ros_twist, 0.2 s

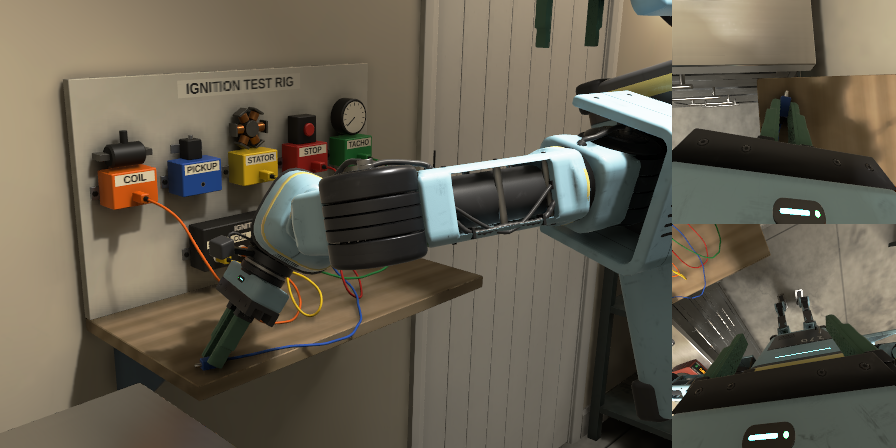R 298 20 1354, 0 0 -100, 0 -100 0, 110. L 374 615 947, 6 57 -82, 99 -12 -1, 12. Camera -470 1021 1383, 78 -56 -26, -58 -81 0

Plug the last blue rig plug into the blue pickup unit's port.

right_twist: {linear: {x: 0.000, y: 0.000, z: 0.000}, angular: {x: 0.00, y: 0.00, z: 0.00}}
right_gripper: {position: 0.110}
left_twist: {linear: {x: 0.002, y: 0.001, z: 0.031}, angular: {x: 0.00, y: 0.00, z: -0.02}}
left_gripper: {position: 0.000}
